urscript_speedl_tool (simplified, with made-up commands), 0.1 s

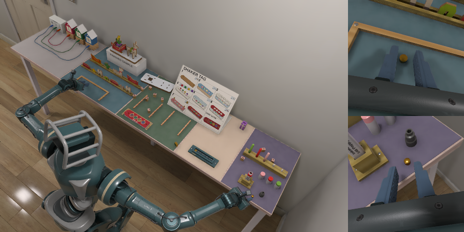R 521 1460 653, 72 57 39, 48 0 -88, 27. L -513 1487 1474, 43 57 70, 85 0 -53, 26. Base. Camera 1518, 6 77 63, 100 -8 0

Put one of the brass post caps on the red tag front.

right: speedl(in_tool([0.000, 0.000, 0.000, 0.00, 0.00, 0.00]), a=5)
right: rq_move(193)
left: speedl(in_tool([-0.017, 0.003, 0.025, 0.00, 0.00, 0.00]), a=5)
left: rq_move(203)
set_base([0.000, 0.000, 0.00])
